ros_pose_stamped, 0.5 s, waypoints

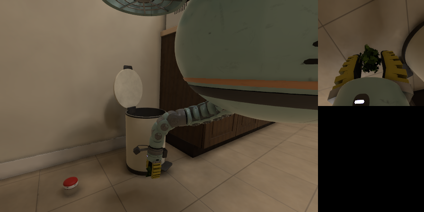R 314 269 128, -3 10 -99, 84 54 2, 44. Camera -290 150 557, 97 16 -20, 16 -99 3
pose: {position: {x: 0.3142, y: 0.2689, z: 0.1280}, orientation: {x: -0.479, y: -0.876, z: -0.035, w: 0.039}}
gripper: {position: 0.0439}

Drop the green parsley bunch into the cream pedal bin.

pose: {position: {x: 0.3006, y: 0.3627, z: 0.2693}, orientation: {x: -0.470, y: -0.862, z: -0.122, w: 0.145}}
gripper: {position: 0.0408}
